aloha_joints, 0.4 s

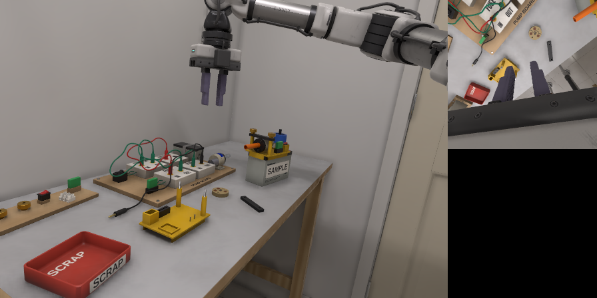R joints 66 104 -83 87 -75 98 56, 751 -197 1027, -2 1 -100, -56 -83 0, 26. Torso joints 622. Base. Camera 377 411 1079, 46 -86 -23, -86 -49 10
[1.155, 1.823, -1.456, 1.517, -1.308, 1.708, 0.985, 0.24, 0.622, 0.000, 0.000, 0.000]

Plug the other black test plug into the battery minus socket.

[1.156, 1.788, -1.414, 1.771, -1.435, 1.558, 0.740, 0.24, 0.622, 0.000, 0.000, 0.000]
